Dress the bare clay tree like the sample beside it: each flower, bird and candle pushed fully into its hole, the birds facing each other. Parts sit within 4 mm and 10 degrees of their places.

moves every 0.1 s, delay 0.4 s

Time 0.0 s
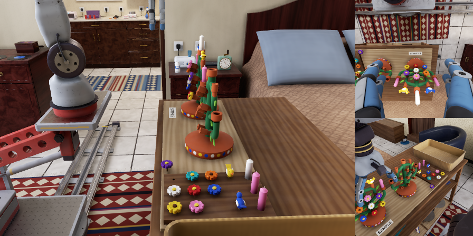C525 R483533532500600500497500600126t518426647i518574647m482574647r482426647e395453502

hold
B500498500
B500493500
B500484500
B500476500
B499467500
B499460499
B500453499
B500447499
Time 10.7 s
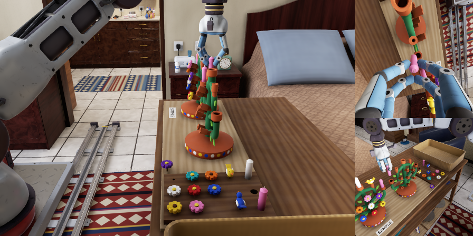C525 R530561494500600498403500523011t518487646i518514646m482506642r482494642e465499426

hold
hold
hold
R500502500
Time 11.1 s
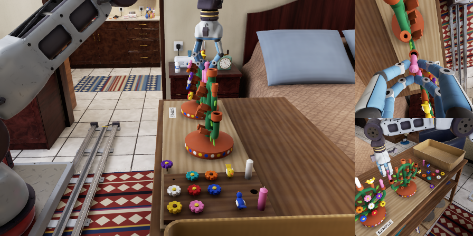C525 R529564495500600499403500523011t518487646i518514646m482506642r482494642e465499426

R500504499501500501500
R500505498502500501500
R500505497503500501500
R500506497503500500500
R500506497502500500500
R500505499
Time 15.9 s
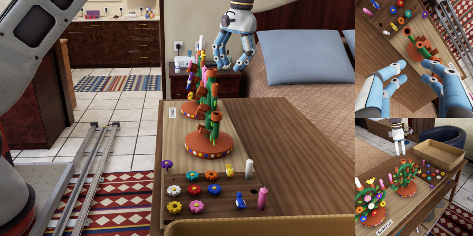C525 R543554449490599503424490565031t518477646i518523646m482524646r482476646e469481398

R514529451496518504500
R513530452496518504500
R513532454496517503500
R512534455496517503500
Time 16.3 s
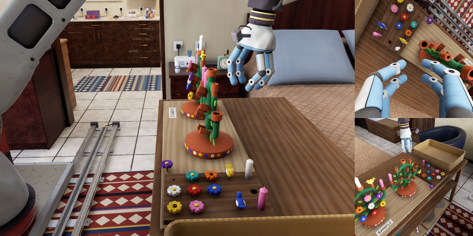C525 R549562428486599502444490582031t518477646i518523646m482524646r482476646e474481389

R512536456495518503500
R511538456495518503500
R509539459495517503500
R507540463496514503500
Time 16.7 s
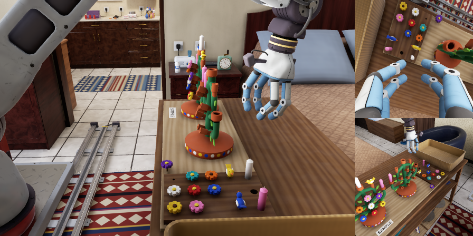C525 R554575409481598501466492594031t518477646i518523646m482524646r482476646e480485382

R503541471497510502500
R500536479498506501500
R498527489499503500500
R497519496
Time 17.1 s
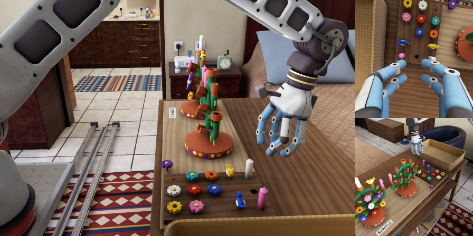C525 R558590391476597500490497599031t518477646i518523646m482524646r482476646e489493375

R497511500
R498506500
hold
R500501501
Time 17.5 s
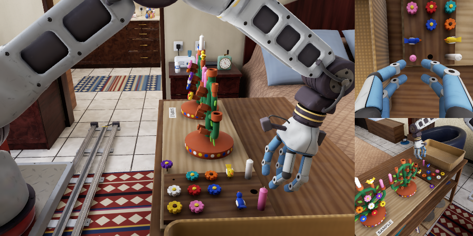C525 R558604384474597500498500600031t518477646i518523646m482524646r482476646e492497373

hold
hold
R499506500
R497512500
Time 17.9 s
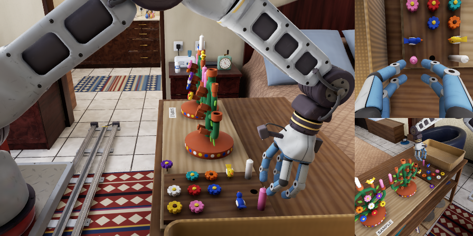C525 R557606384475597500498500600031t518477646i518523646m482524646r482476646e492497373

R496516500
R496514500
R497511500
R498507500
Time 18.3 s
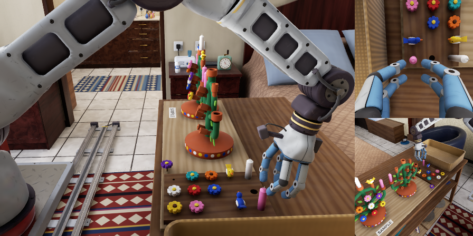C525 R557607384475597500498500600031t518477646i518523646m482524646r482476646e493498373

R499503500
hold
hold
Rt500501500i500499500m500499500r500501500
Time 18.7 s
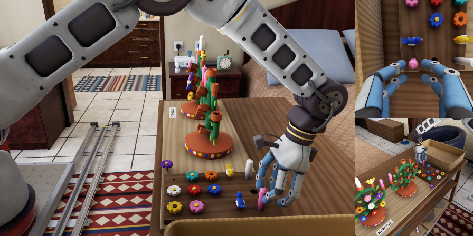C525 R556613384475597500498500600031t518477646i518523646m482524646r482476646e494499374

Rt500504500i500495500m500495500r500505500
Rt500508500i500492500m500492500r500508500
Rt500510500i500490500m500490500r500510500
Rt500501500i500498500m500498500r500502500
Rt500505498i500491497m500491497r500509497
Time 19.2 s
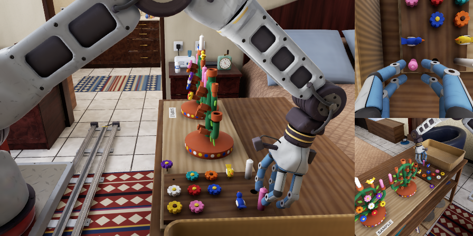C525 R555613384475597500498500600030t518477646i518523646m482523646r482477646e494499374

Rt500510496i500485494m500486494r500514494
Rt500514495i500480492m500481492r500519492
R500499500t500513495
R500491500t500513495m500490496r500510496
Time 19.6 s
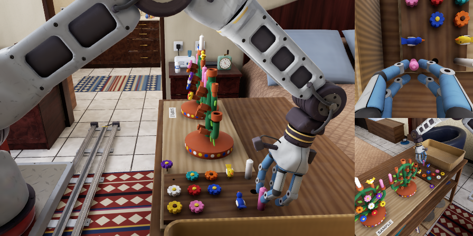C525 R555613384475597500498500600016t518484646i518516647m482515646r482485646e494499374

R500480501500501499500
R497466507500503499500
R492458515500506500500
R488453525500510500500
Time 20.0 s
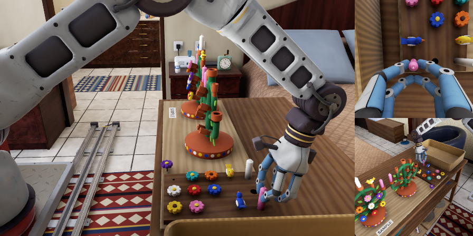C525 R555613384475597500498500600012t518486646i518513646m482506642r482494642e493499374

R485455531500513500500
R482457537500514500500
R481459539500514500500
R480460541500514501500
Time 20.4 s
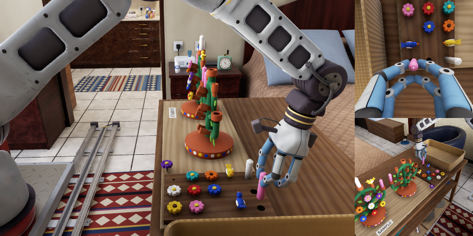C525 R554599388476597501504500600012t518486646i518514646m482506643r482494643e486490375

R480462542500515501500
R480465543500515501500
R479467544500514501500
R480473542500512501500
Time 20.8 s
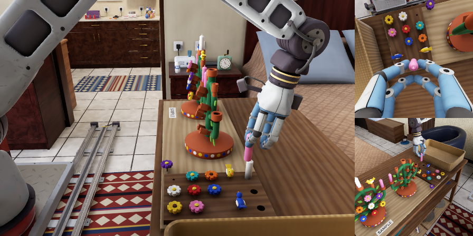C525 R546581403477597506523500597012t518486646i518514646m482506643r482494643e476481380

R481479539500510500500
R487491528500506500500
R492502516
R498509506
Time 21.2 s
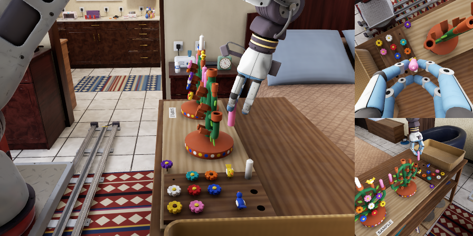C525 R538567421477597510542501591012t518486646i518514646m482506643r482494643e468475385

R499507502501500501500
R500504500
hold
hold
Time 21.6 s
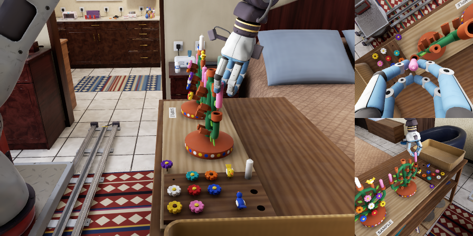C525 R533565431478597511549501587012t518486646i518514646m482506643r482494643e465474387

hold
R500501500500500499500
R499503500500500498500
R497505500500500497500
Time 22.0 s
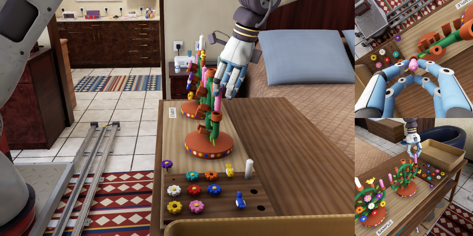C525 R533566431477597512549501587012t518486646i518514646m482506643r482494643e466475387

R498506500
R499506501
R500506501
R500505500
R500506500
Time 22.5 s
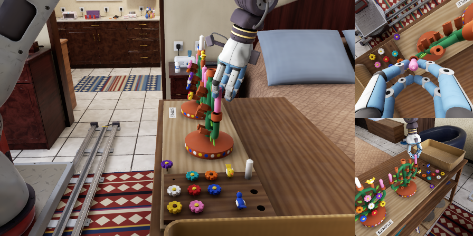C525 R532568431480597512549499587012t518486646i518514646m482506643r482494643e464474387

R500506500
R500506500
R500505500
R500505500
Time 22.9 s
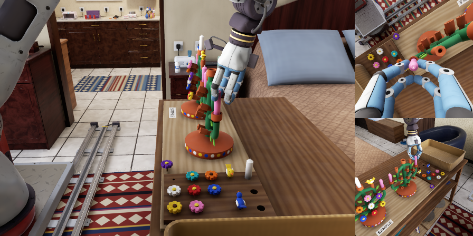C525 R533570431480597512549499587012t518486646i518514646m482506643r482494643e465474388

R500505500
hold
hold
hold
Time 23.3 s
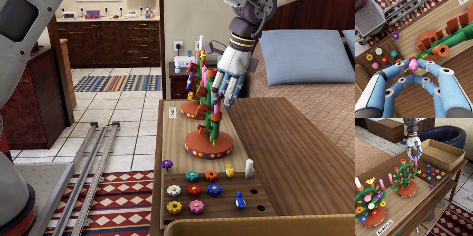C525 R533572431480597512549499587012t518486646i518514646m482506643r482494643e466475388

Rt500509496i500487495m500493497r500507497
Rt500503499i500496499m500498499r500502499
Rt500499500i500501500m500501500r500499500
R500501500
Rt500499500m500501500r500499500
Rt500499500i500501500m500501500r500499500
Rt500497500i500503500m500503500r500497500
Rt500493500i500507500m500510501r500490501
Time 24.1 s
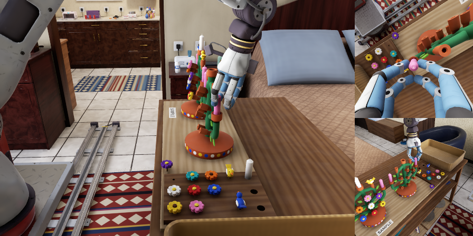C525 R533573431480597512549499587015t518484646i518515646m482507643r482493643e466475388

Rt500494500m500512502r500488502
Rt500497500m500511502r500489502
Ri500504501m500507502r500493502
Ri500504501
R500497500i500505502m500502501r500498501
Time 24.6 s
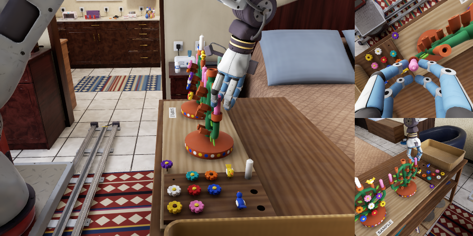C525 R533573431480597512549499587023t518479646i518519646m482513644r482487644e466475388

R502488499
R507482496499500499500
R518493488498500497500i500499500
R527512480497500496500
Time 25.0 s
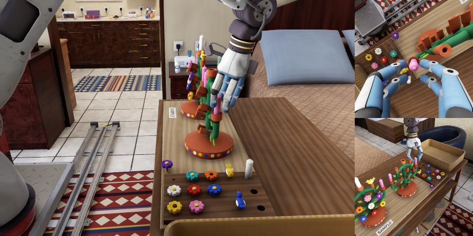C525 R533573431480597512549499587026t518478646i518520646m482521646r482479646e466475388

R530531475497500494500
R528540474496500492500t500499500i500500499m500502500r500498500
R525546474495500492500
R523549476495500492500
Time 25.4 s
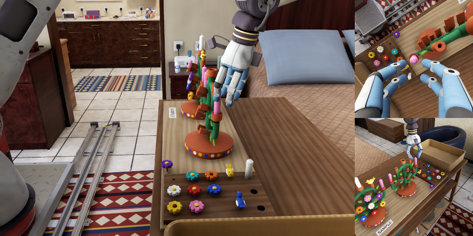C525 R537570428483598510549499587030t518478646i518524647m482522646r482478646e468476387

R519547480496499492500
R514542484497499493500
R508533490498500496500
R503523496
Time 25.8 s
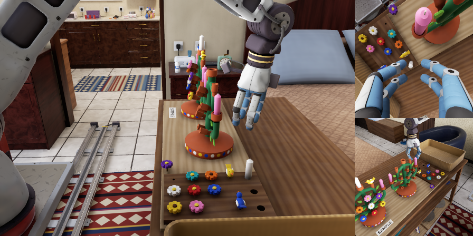C525 R549586417492600504549500587030t518477646i518523646m482523646r482477646e475482386

R500514500
R500508500500500499500
hold
hold
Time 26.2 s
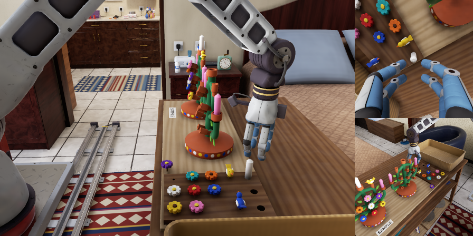C525 R554602412499600501548500588030t518477646i518523646m482524646r482476646e480487386

hold
R500510501
R499519501
R499521501
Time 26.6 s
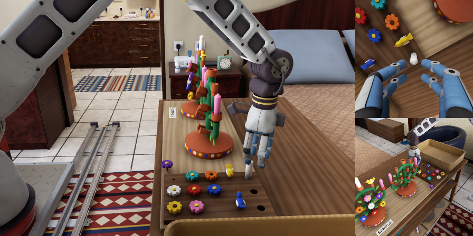C525 R554605411500600501548499588030t518477646i518523646m482524646r482476646e481488387

R500513500500500499500
R500507500
R500503500
hold
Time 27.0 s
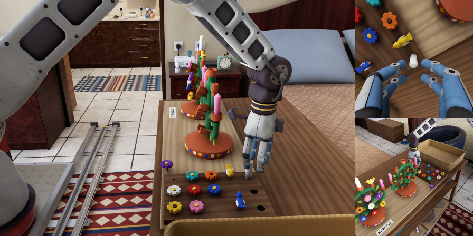C525 R554610412500600501548500588030t518477646i518523646m482524646r482476646e483490387

Rt500501500i500499500m500499500r500501500
Rt500505500i500496500m500495500r500505500
Rt500508500i500492500m500492500r500508500
Rt500510500i500489500m500489500r500511500
Rt500501500i500498500m500498500r500502500
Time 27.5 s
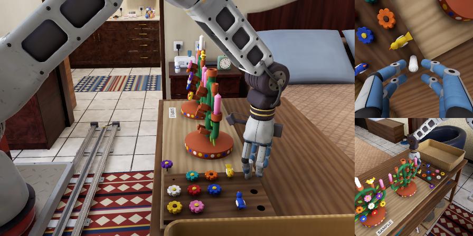C525 R554612412501600500548499588030t518477646i518523646m482524646r482476646e484491388

Rt500505498i500492497m500491497r500509497
Rt500510496i500485494m500486494r500514494
Rt500514494i500481492m500482492r500518492
R500498500i500483493
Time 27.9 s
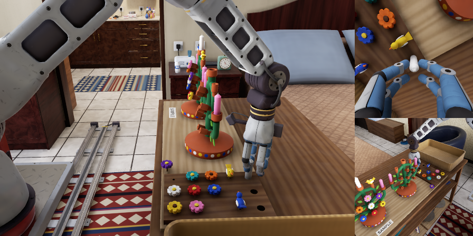C525 R554612412501600500548499588015t518485647i518516647m482515647r482485647e484491388

R500491500t500513495i500482493m500490496r500510496
R500480500
R499466503500499500500
R498455507500497500500
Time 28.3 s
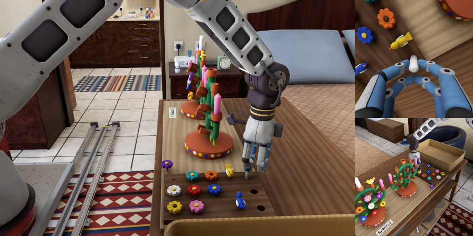C525 R554612412501600500548499588012t518486646i518514645m482506642r482494642e484491388

R495449514500493501500
R494448519500490501500
R492448524500489500500
R490449527500489500500
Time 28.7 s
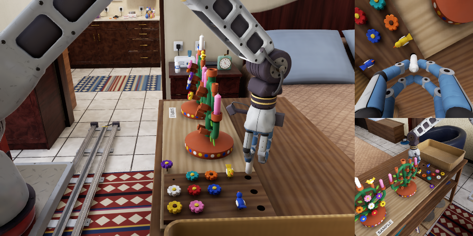C525 R554600413501600501547499588012t518487646i518514646m482506643r482494643e479485387

R489451530500489501500
R489452532500489501500
R488453533500489500500
R487454533500490500500
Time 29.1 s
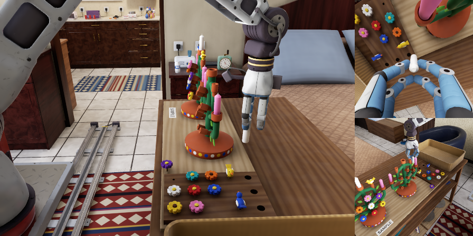C525 R550579422501600501534499594012t518487646i518514646m482506643r482494643e470478388

R486456535500490501500
R485458537500489501500
R482461539500489500500
R481465541500489500500
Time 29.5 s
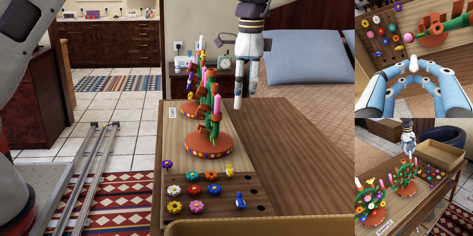C525 R545560435500600500519499598012t518487646i518514646m482506643r482494643e464475392

R480473540500492500500
R481483537500494501500
R486495526
R493506514
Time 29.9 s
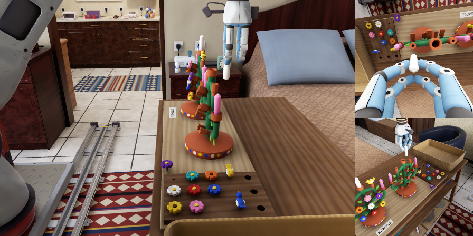C525 R538543451500600500504500600012t518487646i518514646m482506643r482494643e460475398

R498510504501500500500
R499507502
R499503500
R500501500
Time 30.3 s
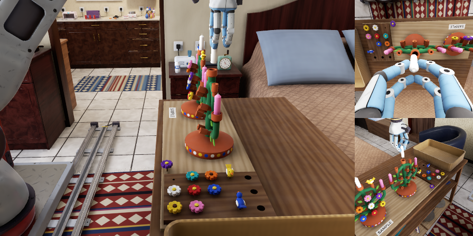C525 R533540462499600500498500600012t518487646i518514646m482506643r482494643e459477403

hold
hold
hold
R500502500
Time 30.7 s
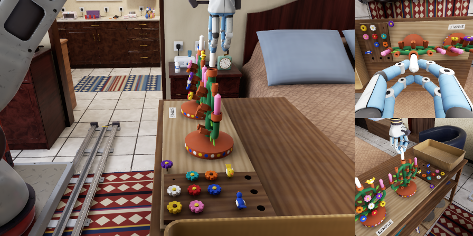C525 R532542462499600501498499600012t518487646i518514646m482506643r482494643e459477403

R500504499500500498500
R499506499
R499505499
R500506500500500499500
R500506500
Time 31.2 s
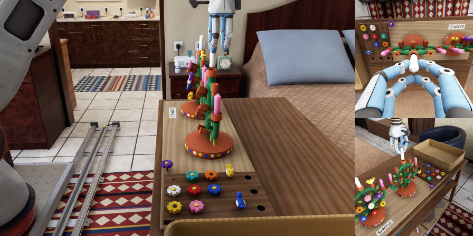C525 R533543462500600501498499600012t518487646i518514646m482506643r482494643e458476403

R500506500
R500506500
R500505500
R500505500
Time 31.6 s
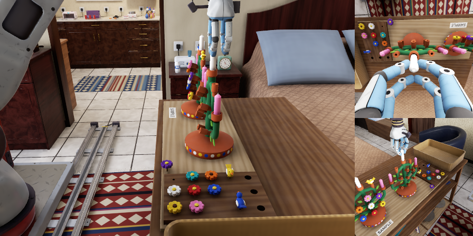C525 R532545462502600501498499600012t518487646i518514646m482506643r482494643e458476402

R500505500
R500505500
R500504500
hold
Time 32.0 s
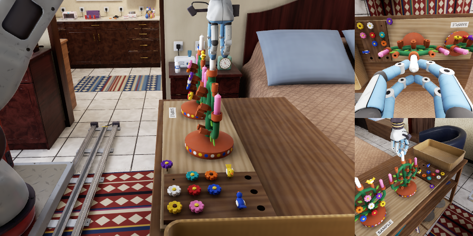C525 R532547462502600501498499600012t518487646i518514646m482506643r482494643e458476402

R500501500
hold
hold
Rt500509496i500488495m500494497r500506497
